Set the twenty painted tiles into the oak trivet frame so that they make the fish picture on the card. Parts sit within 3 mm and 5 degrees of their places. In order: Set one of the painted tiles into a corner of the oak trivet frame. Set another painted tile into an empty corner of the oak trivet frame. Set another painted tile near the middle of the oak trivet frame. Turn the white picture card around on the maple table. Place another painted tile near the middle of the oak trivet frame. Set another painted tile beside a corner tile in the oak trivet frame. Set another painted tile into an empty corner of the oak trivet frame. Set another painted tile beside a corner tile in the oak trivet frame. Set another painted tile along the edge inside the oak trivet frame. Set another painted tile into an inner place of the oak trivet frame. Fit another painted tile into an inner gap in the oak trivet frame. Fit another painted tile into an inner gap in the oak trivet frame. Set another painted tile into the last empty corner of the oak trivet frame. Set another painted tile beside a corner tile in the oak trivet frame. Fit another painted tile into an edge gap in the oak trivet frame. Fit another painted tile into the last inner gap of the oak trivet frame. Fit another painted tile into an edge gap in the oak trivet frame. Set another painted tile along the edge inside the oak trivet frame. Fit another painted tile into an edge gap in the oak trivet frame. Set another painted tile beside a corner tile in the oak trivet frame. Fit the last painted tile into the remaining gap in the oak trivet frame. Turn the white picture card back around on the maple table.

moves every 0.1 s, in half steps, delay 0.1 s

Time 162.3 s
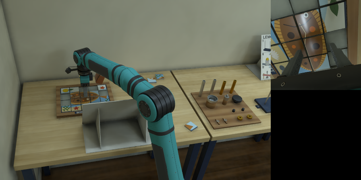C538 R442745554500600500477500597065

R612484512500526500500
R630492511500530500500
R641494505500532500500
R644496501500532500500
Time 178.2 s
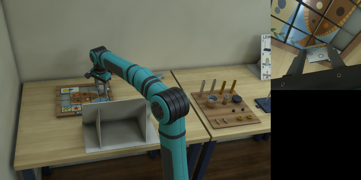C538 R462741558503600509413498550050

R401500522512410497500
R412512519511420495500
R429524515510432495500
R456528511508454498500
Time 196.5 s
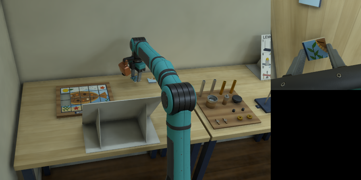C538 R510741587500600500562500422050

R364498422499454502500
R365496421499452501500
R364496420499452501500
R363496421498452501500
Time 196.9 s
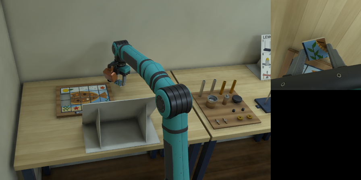C538 R486742573501600500581500442050

R365498422500454500500
R364498420501454502500
R363498421501452502500
R364496420499452503500
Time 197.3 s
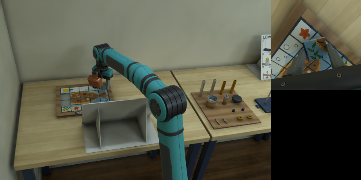C538 R463742560501600501594500467050

R363496423498452501500
R363496423498454500500
R364498422498454500500
R369502425500454502500
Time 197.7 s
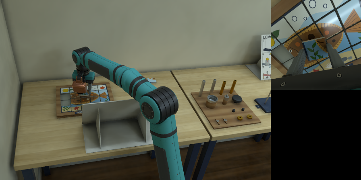C538 R439742546501600500600499495050

R387514434500458502500
R409524445500464502500
R442526465500476502500
R469522480500486502500
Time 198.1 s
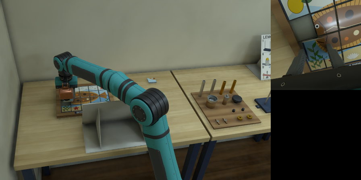C538 R420744535501600500598499519050

R488512491
hold
R500498498
hold
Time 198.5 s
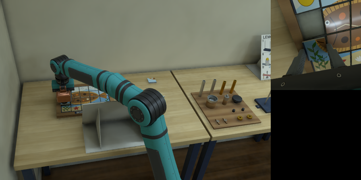C538 R417747534500600500597500523050

hold
hold
hold
R504494499
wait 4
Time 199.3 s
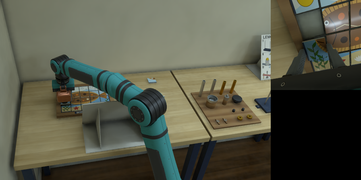C538 R417747534500600500597500523050

R504502499
R507506497
R507508497
R504506499
R502504499
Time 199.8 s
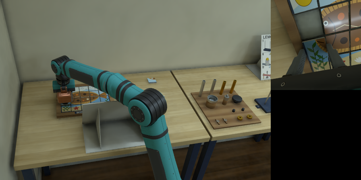C538 R418748534500600500597500523050

R500502498500500500511
hold
hold
R502498499
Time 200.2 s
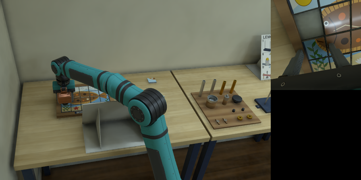C538 R418749534500600500597500523061

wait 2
R502490499
R502480499500500500504
R510464502500502500500
R520454509500508500500
R548458524500518502500
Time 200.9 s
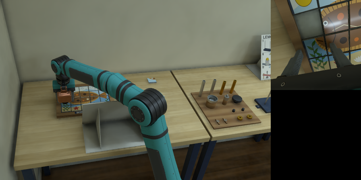C538 R418747534500600500597500523065

R575470539499530504500
R608486555499540506500
R626492566497546506500
R637494573498548506500
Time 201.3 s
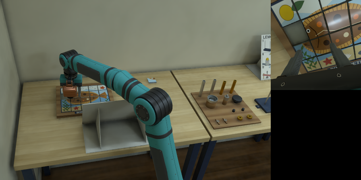C538 R429742540498600500600502508065

R640496575498548504500
R639496575498548504500
R642496573497548505500
R641498574495550505500
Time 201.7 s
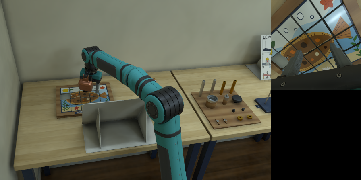C538 R449741552495600499598505483065

R640498573495550504500
R639498573495548504500
R641496573495548503500
R641496574495548503500
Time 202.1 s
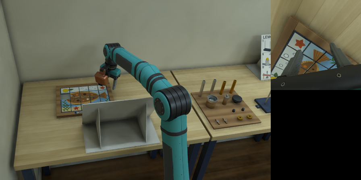C538 R476742566491600497587507451065

R641496575495548503500
R639498574495548504500
R639498574494548503500
R640498573493550502500
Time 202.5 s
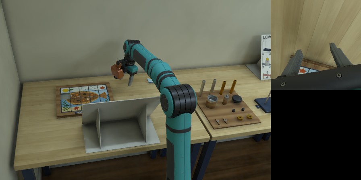C538 R497741578488599497572507431065

R641498575492550504500
R639498574492548504500
R634502572492546505500
R618512563493542501500
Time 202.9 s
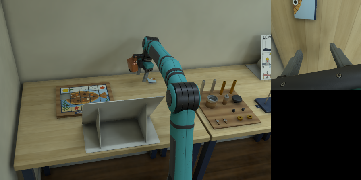C538 R524741593484599496545504411065

R597522549493536501500
R561524531496524501500
R533522516498514499500
hold
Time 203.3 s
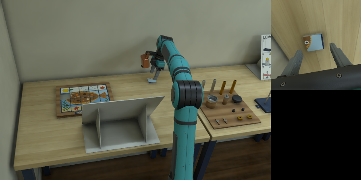C538 R542745602481598495524500403065

hold
hold
hold
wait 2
R498498498
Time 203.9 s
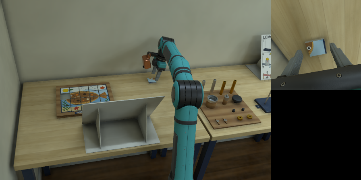C538 R544746603482598496521500402065

hold
hold
R498498498
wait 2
R500510498
R500522498
R500530498
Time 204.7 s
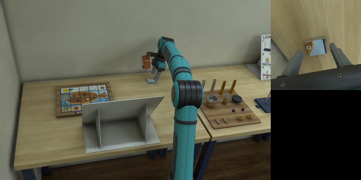C538 R543747603482598496521500402065

R500526498
R500518498
R500512498
hold
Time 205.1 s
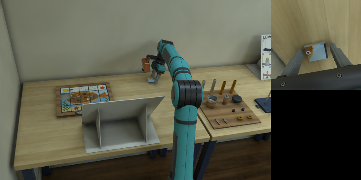C538 R543752603482598496521500402065

hold
hold
R500496498500500500460
R500498498500500500460
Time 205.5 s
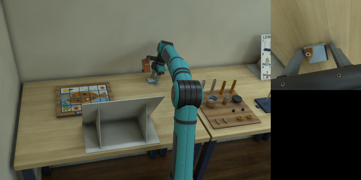C538 R543753603482598496521500402064

R500498498500500500460
R500498498500500500490
R500498498500500500490
R500498498500500500490
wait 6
R500490500
R498478498
R493456496500504500500
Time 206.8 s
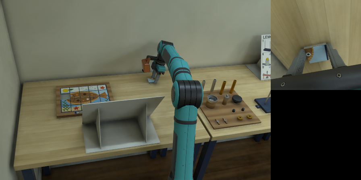C538 R543753603482598496521500402050

R482440490500508500500
R454440476500518498500
R424452463500528498500
R391472447499538496500
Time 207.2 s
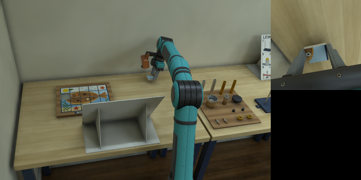C538 R540745602482598496517500401050

R372486440498544496500
R364492436500546496500
R361496433500548498500
R360496433500548498500
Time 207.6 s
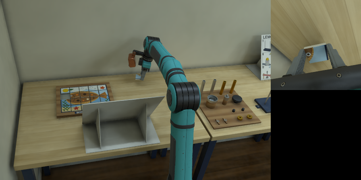C538 R520742593485599500492499400050

R360498433500548498500
R359498432501546498500
R360496433502546499500
R361496434503548501500
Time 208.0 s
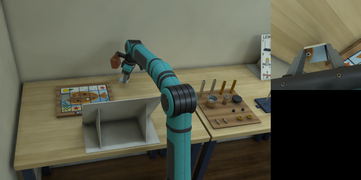C538 R496742581487599504464499407050

R361496435501548502500
R361496433501548502500
R362496433501548502500
R362496433504548502500
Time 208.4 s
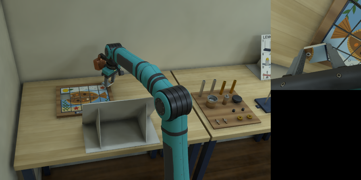C538 R471742570490599509439500421050

R362496433503546503500
R363496432503546503500
R360496433503548503500
R362498432503548502500
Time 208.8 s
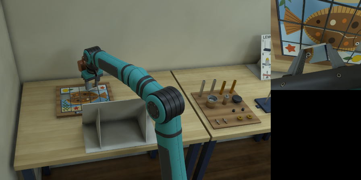C538 R447741559492599513419501441050

R366502436504546505500
R384514442503542506500
R406526455504536506500
R439528470501524503500
